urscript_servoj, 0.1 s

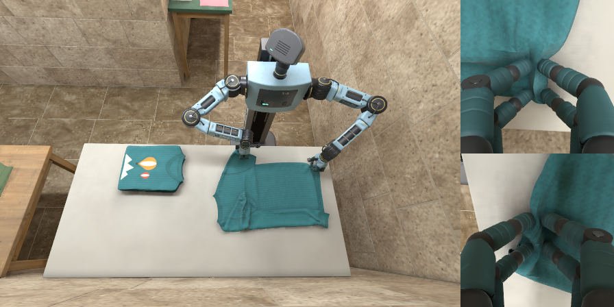R joints 78 54 -104 134 -112 78 -102, 313 -153 16, 0 0 -100, 100 7 0, 6, tips 19 -10 131, 19 12 131, -19 12 131, -19 -12 131. L joints 102 71 -126 120 -100 67 -126, 384 292 16, 0 0 -100, -100 -7 0, 4, tips 18 8 131, 19 -12 131, -19 -13 130, -19 12 131. Torso joints 665. Base. Camera 845 -268 1226, -40 3 -91, -1 100 3
servoj([1.3580, 0.9487, -1.8070, 2.3331, -1.9505, 1.3676, -1.7770]) # right
rq_move(241) # right
set_thumb([0.019, -0.010, 0.131]) # right
set_index([0.019, 0.012, 0.131]) # right
set_middle([-0.019, 0.012, 0.131]) # right
set_ring([-0.019, -0.012, 0.131]) # right
servoj([1.7753, 1.2392, -2.1914, 2.1022, -1.7403, 1.1662, -2.1917]) # left
rq_move(246) # left
set_thumb([0.018, 0.008, 0.131]) # left
set_index([0.019, -0.012, 0.131]) # left
set_middle([-0.019, -0.013, 0.130]) # left
set_ring([-0.019, 0.012, 0.131]) # left
set_torso([0.665])
set_base([0.000, 0.000, 0.0000])

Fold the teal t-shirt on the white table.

servoj([1.3560, 0.9441, -1.8063, 2.3193, -1.9465, 1.3629, -1.7861]) # right
rq_move(255) # right
set_thumb([0.019, -0.006, 0.131]) # right
set_index([0.019, 0.008, 0.131]) # right
set_middle([-0.019, 0.008, 0.131]) # right
set_ring([-0.019, -0.009, 0.131]) # right
servoj([1.7679, 1.2235, -2.1896, 2.0811, -1.7319, 1.1599, -2.1987]) # left
rq_move(250) # left
set_thumb([0.018, 0.003, 0.131]) # left
set_index([0.019, -0.016, 0.131]) # left
set_middle([-0.019, -0.016, 0.131]) # left
set_ring([-0.019, 0.007, 0.131]) # left
